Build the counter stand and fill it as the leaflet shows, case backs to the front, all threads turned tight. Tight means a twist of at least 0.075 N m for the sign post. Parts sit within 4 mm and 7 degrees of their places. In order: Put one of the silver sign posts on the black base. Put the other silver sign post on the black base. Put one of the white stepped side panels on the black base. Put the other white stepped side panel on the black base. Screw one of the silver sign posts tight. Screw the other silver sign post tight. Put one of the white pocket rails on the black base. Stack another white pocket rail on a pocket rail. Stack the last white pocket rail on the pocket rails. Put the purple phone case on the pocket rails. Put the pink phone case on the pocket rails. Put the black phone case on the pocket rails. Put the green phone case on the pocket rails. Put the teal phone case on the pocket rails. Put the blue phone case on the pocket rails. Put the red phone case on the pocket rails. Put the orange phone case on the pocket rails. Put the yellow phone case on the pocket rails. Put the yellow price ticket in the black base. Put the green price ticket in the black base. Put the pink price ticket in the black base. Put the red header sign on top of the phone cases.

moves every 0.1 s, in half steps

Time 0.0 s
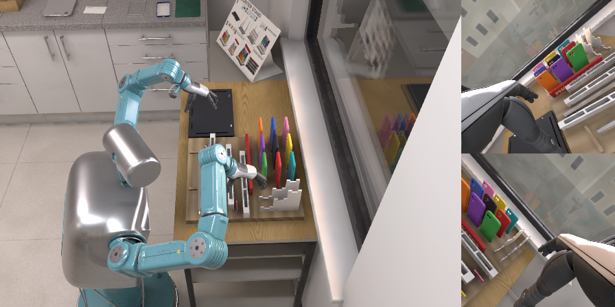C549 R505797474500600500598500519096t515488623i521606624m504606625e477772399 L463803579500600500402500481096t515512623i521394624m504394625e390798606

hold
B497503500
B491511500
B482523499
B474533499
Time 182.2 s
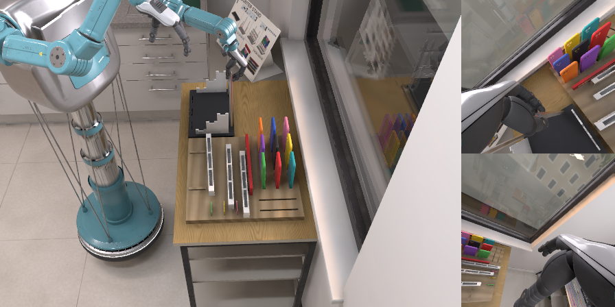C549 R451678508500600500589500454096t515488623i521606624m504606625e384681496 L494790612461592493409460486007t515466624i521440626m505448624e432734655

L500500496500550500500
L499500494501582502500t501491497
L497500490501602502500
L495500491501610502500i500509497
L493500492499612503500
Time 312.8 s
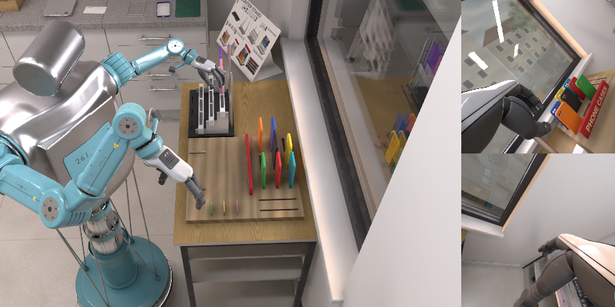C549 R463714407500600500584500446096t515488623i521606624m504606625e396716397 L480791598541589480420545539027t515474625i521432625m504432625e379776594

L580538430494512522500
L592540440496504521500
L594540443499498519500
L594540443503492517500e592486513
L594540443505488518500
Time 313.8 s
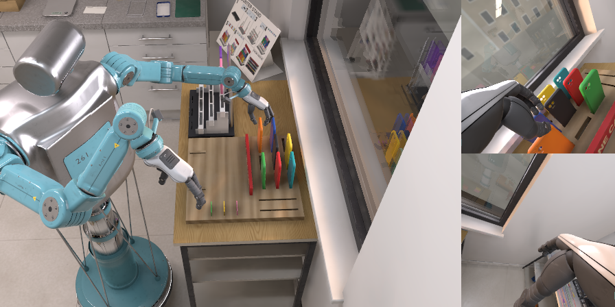C549 R464714407500600500584500446096t515488623i521606624m504606625e396716397 L526813567510599488403513523027t515474625i521432625m504432625e428771595

L578532452516468512500
L563524461514472508500
L544518469510480506500
L523510483
L508502493
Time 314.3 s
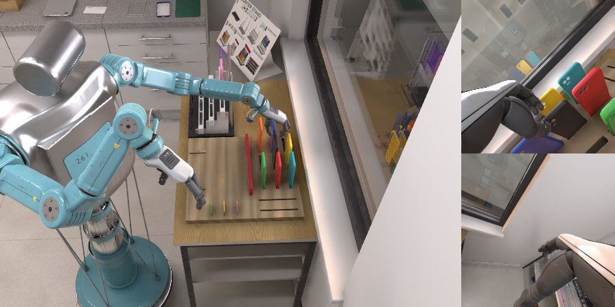C549 R464714407500600500584500446096t515488623i521606624m504606625e396716397 L540819559504600500400504503027t515474625i521432625m504432625e444773581

L499500498500498500500
L500500500
hold
hold
hold
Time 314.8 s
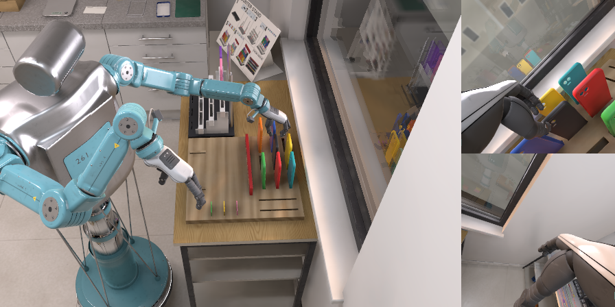C549 R464714407500600500584500446096t515488623i521606624m504606625e396716397 L540819559504600500400504502027t515474625i521432625m504432625e444773580

L497512499
L495524496500502500500
L494530497
L493530499
L494530501
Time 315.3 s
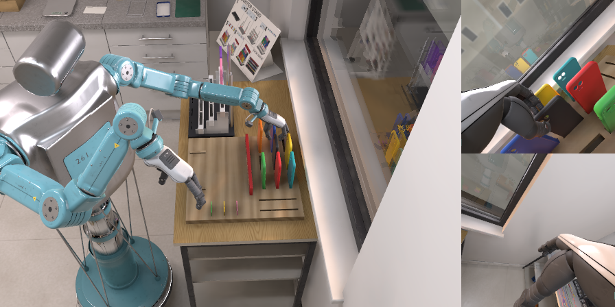C549 R464714407500600500584500446096t515488623i521606624m504606625e396716397 L539825558504600500400504503027t515474625i521432625m504432625e443775579

L493528499
L496516500
L498506501
hold
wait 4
L502498499
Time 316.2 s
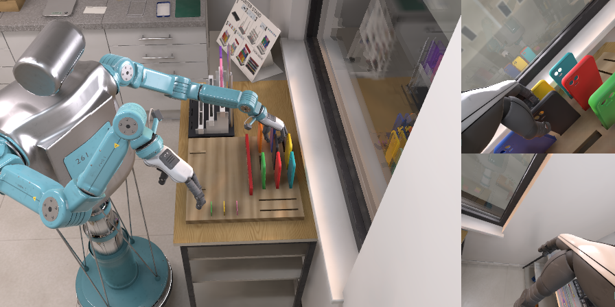C549 R464714407500600500584500446096t515488623i521606624m504606625e396716397 L538828559504600500400504503027t515474625i521432625m504432625e442776579

hold
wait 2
Lt500494500i501503501m499503501
Lt501489498i501506499
Lm500504500
Lt501489498i500506499m500505499
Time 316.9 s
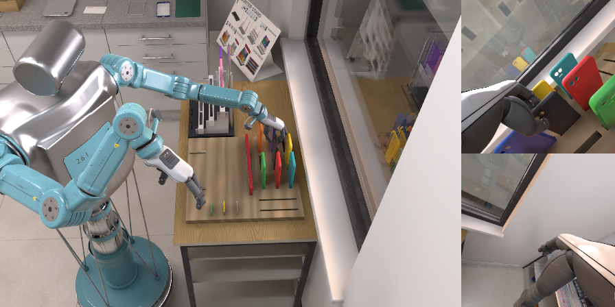C549 R464714407500600500584500446096t515488623i521606624m504606625e396716397 L538828558504600500400504503014t516465623i522437625m503435626e442776579

Lt501490497i499506498m500505498
Lt501490497i499506498m500505499
Lt502491497i499506498m501504499
Lt501492497i500506498m501504499
Lt501491496m500504499
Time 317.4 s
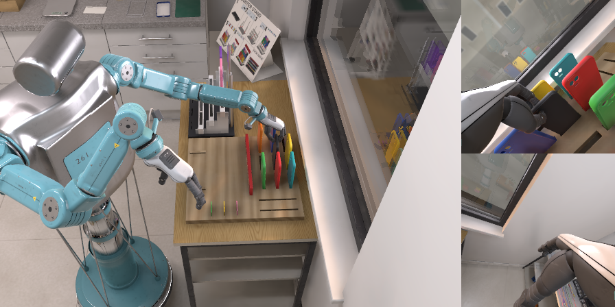C549 R464714407500600500584500446096t515488623i521606624m504606625e396716397 L538828558504600500400504503000t517456621i522443623m504442625e442776579

Lt501490496m500504499
Lt500491496m500505498
Lt499492497i499505498
Lm500506497
L500488500
L500464500
L497444499
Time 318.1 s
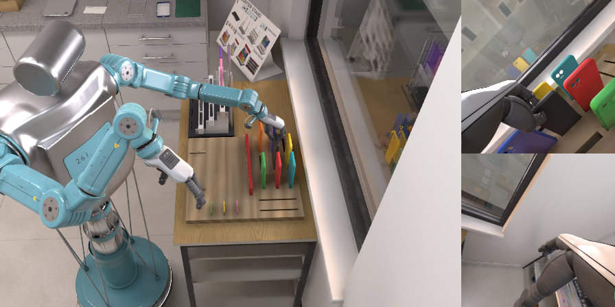C549 R464714407500600500584500446096t515488623i521606624m504606625e396716397 L538825558504600500400504503000t517455621i522443623m504444624e442775580

L493432499
L474430498
L449432499
L426438502e449496549
L412444510500500500500e438500548
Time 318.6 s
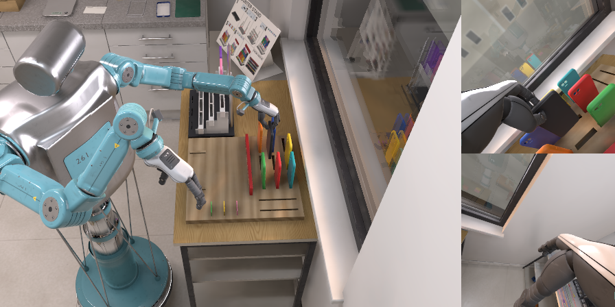C549 R464714407500600500584500446096t515488623i521606624m504606625e396716397 L529808558504600500400504503000t517455621i522443623m504445624e437772589

L407450522501500497500
L409454537504500495500
L412458551505500493500
L416462563505498493500
L419464568505498493500
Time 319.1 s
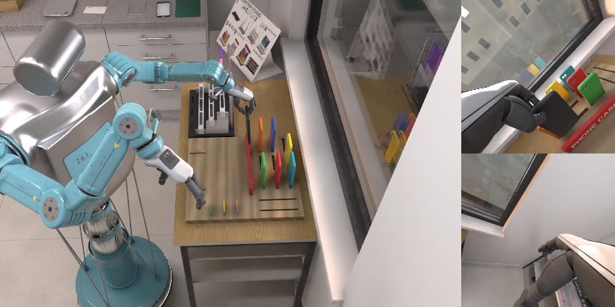C549 R464714407500600500584500446096t515488623i521606624m504606625e396716397 L506796568510599503401510503000t517455621i522443623m504445624e415773599

L420466570505498493500
L420466570507500492500
L420464570507500492500
L420464570507498492500
L424466572506498490500
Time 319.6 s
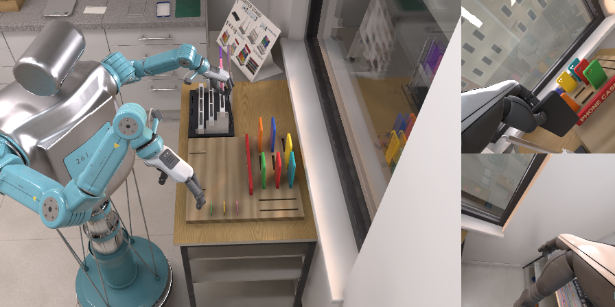C549 R464714407500600500584500446096t515488623i521606624m504606625e396716397 L485786586518598508402518503000t517455621i522443623m504445624e389773600

L431472577506498490500
L444480588508498489500
L463494594509498488500
L482508595508498486500
L496522575506500490500
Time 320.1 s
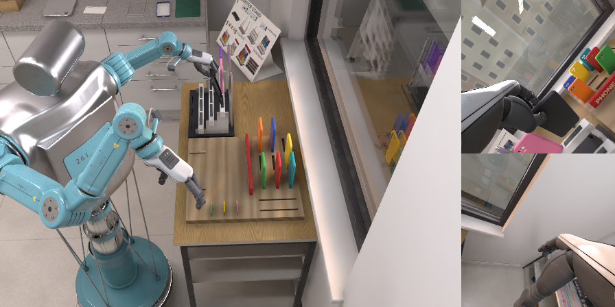C549 R463714407500600500584500446096t515488623i521606624m504606625e396716397 L473782609529595515404529504000t517455621i522443623m504445624e371771595

L500534541504500495500
L501530513
L500516500
hold
hold
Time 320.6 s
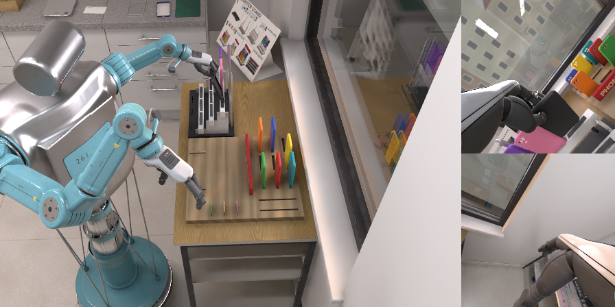C549 R464714407500600500584500446096t515488623i521606624m504606625e396716397 L473788614531594516405530504000t517455621i522443623m504445624e370773593

hold
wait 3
L498504501497506499500
L497508502493512499500
L496512505
L497512502
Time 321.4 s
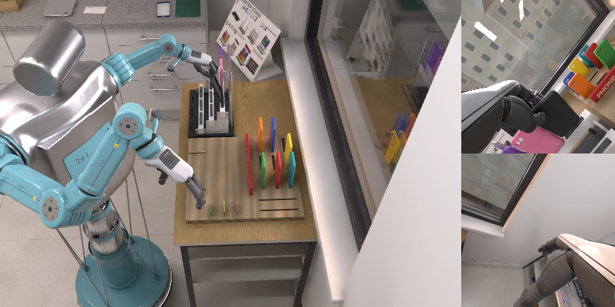C549 R464714407500600500584500446096t515488623i521606624m504606625e396716397 L472789614532594512405531508000t517455621i522443623m504445624e369772593

L493508499499500498500
L490502499500500500500
L499498498499500507500
L515498498499500514500
L527498499499500519500
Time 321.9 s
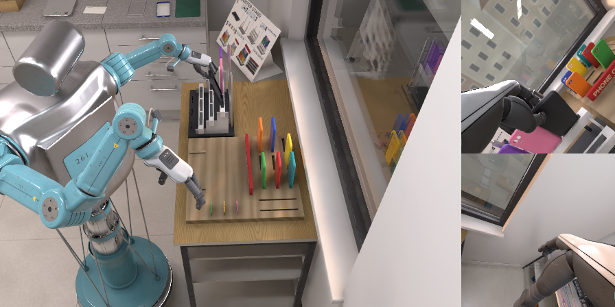C549 R463714407500600500584500446096t515488623i521606624m504606625e396716397 L472790614528595511404527508000t517455621i522443623m504445624e370771595

L529498498500500521500e551488534
L525498495501500518500e549498523
L523498492500500516500e545502516
L521498493501500513500
L520500496499500514500
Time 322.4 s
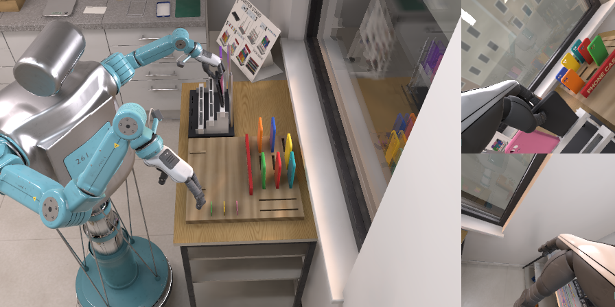C549 R464714407500600500584500446096t515488623i521606624m504606625e396716397 L478789613513599511401512508000t517455621i522443623m504445624e382769602

L514504504493500508500
L508506514488500502500
L504508523484500500500
L502508524484500500500
L502508524484502500500
